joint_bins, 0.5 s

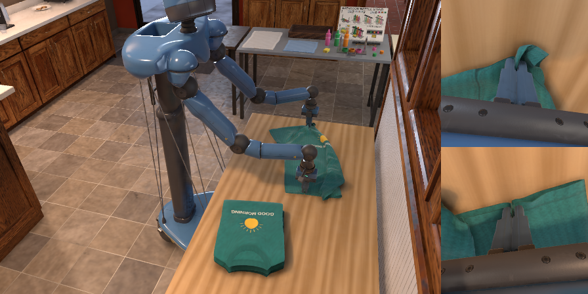R joints -4 35 60 0 -95 -85, 637 -179 816, 1 0 -100, -100 1 -1, 4. L joints 21 33 63 0 -96 -117, 592 417 816, 1 0 -100, 100 -10 1, 4. Torso joints 661. Base. Camera 686 -1541 2034, -27 77 -58, 95 30 -4

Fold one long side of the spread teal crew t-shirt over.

134 118 167 127 111 121 3 127 122 160 133 112 136 4 128 128 128 128
